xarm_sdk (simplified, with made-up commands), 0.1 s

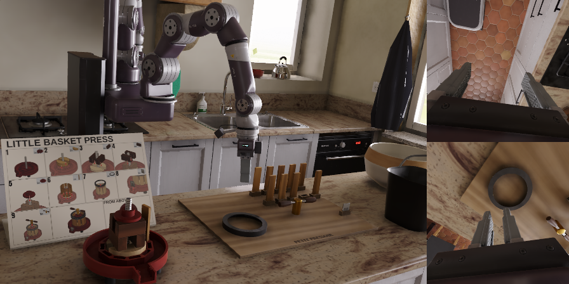R 206 -553 188, 2 -11 -99, 62 78 -7, 22. L 190 415 354, 0 0 -100, 0 100 0, 94. Base. Camera -546 -1574 623, 50 82 -26, 86 -50 10
right.set_servo_cartesian([205.9, -553.2, 187.6, -176.1, 4.8, 141.7])
right.set_gripper_position(196)
left.set_servo_cartesian([190.2, 415.1, 353.6, 180.0, 0.0, 180.0])
left.set_gripper_position(850)
base.move(0.0, 0.0, 0.0)

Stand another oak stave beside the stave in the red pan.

right.set_servo_cartesian([261.1, -536.0, 187.7, -176.6, 3.9, 147.6])
left.set_servo_cartesian([190.7, 415.3, 353.5, 180.0, 0.0, 180.0])
base.move(-0.1, 0.0, 0.0)
